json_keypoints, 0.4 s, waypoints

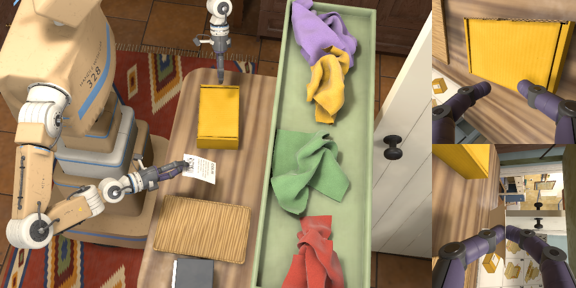R 402 -244 156, 81 55 -20, 23 2 97, 0, tips 0 -5 144, 0 6 146. L 467 94 168, 11 -56 -82, -16 80 -57, 29, tips 0 23 146, 0 -22 147. Base. Camera 584 -960 1646, -6 48 -88, 99 14 1
{"right": {"points": [304.9, -309.6, 179.5, 400.0, -243.9, 145.8, 404.5, -243.5, 165.3], "thumb": [0.0, -4.5, 144.5], "index": [0.0, 6.2, 145.7]}, "left": {"points": [454.6, 161.5, 266.2, 463.5, 113.8, 153.7, 471.2, 74.2, 181.8], "thumb": [0.0, 23.3, 146.3], "index": [0.0, -22.4, 146.6]}, "base": [0.0, 0.0, 0.000]}

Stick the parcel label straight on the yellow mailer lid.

{"right": {"points": [315.6, -214.0, 182.0, 410.7, -149.2, 146.5, 415.6, -148.7, 166.0], "thumb": [0.0, 13.3, 134.0], "index": [0.0, -22.0, 128.9]}, "left": {"points": [454.1, 161.2, 266.0, 463.9, 113.4, 153.6, 471.4, 74.1, 181.7], "thumb": [0.0, 23.5, 146.2], "index": [0.0, -23.2, 146.1]}, "base": [0.0, -0.1, 0.000]}
